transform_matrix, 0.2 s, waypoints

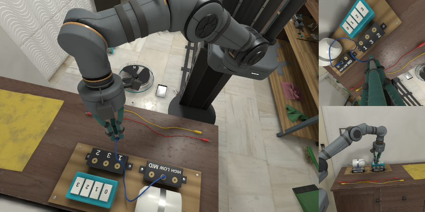R 566 -394 129, 26 13 -96, 0 -99 -14, 14. Camera 709 -266 594, -52 -3 -85, -20 98 9
matrix: 0.965 0.002 0.261 0.566 -0.035 -0.990 0.134 -0.394 0.259 -0.139 -0.956 0.129; gripper: 0.014

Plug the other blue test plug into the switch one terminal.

matrix: 0.893 -0.099 0.439 0.595 -0.186 -0.970 0.160 -0.383 0.410 -0.224 -0.884 0.122; gripper: 0.000
